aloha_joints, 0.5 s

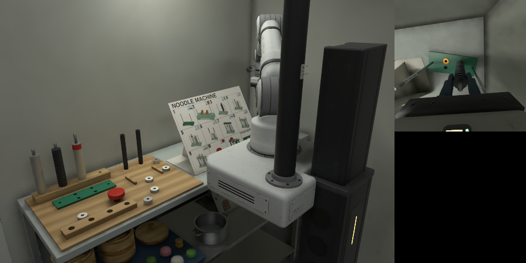R joints 49 59 60 0 61 -47, 522 -534 165, 0 0 -100, -4 -100 0, 29. Torso joints 589. Base. Camera -465 773 594, 70 -62 -35, -67 -74 -3
[0.857, 1.029, 1.042, -0.003, 1.067, -0.815, 0.27, 0.589, 0.000, 0.000, 0.000]

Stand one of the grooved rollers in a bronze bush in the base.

[0.857, 1.041, 1.048, -0.002, 1.048, -0.816, 0.00, 0.589, 0.000, 0.000, -0.001]
